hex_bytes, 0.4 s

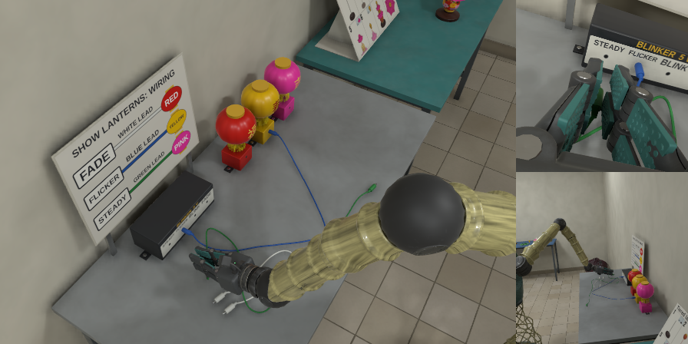R -134 1072 658, -78 34 52, 55 0 83, 12. Base. Camera 1142, 1 75 66, 100 -1 0

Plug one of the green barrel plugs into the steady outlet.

8207E18C98208267F4F0D800800800
